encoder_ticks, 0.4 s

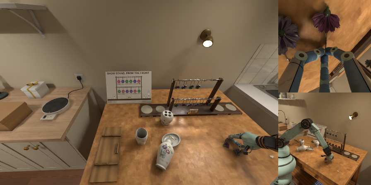R joints 61 44 101 -115 -43 59, 383 -422 27, 57 13 -81, 81 7 58, 0, tips 0 -7 146, 7 4 147, -7 4 146. Torso joints 318. Base. Camera 55 207 684, 79 -3 -61, -4 -100 0
2745,2549,3194,740,1563,2720,0,0,-7,146,7,4,147,-7,4,146,318,0,0,2048

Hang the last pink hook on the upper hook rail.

2748,2453,3235,770,1546,2687,0,0,-5,145,3,2,145,-3,1,144,318,0,0,2048
